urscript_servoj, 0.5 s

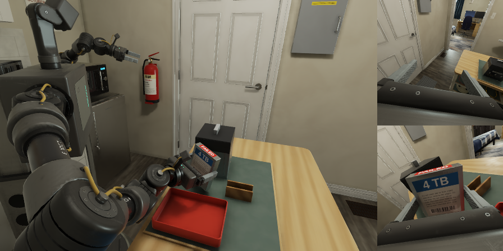R joints 75 71 -122 132 39 -26 -110, 525 -283 958, 88 45 -17, 41 -89 -20, 102. L joints 82 112 -29 143 -55 4 -57, 376 453 1260, 95 -15 -29, -20 -97 -16, 110. Torso joints 686. Camera 288 -846 1354, 29 88 -38, 95 -30 3
servoj([1.3092, 1.2444, -2.1266, 2.2977, 0.6890, -0.4502, -1.9224]) # right
rq_move(19) # right
servoj([1.4295, 1.9516, -0.5075, 2.4977, -0.9647, 0.0775, -0.9926]) # left
rq_move(0) # left
set_torso([0.686])

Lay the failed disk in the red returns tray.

servoj([1.8494, 1.2804, -2.1346, 2.4336, -0.2525, -0.7313, -1.0085]) # right
rq_move(46) # right
servoj([1.4358, 1.9550, -0.5147, 2.4978, -0.9621, 0.0796, -0.9953]) # left
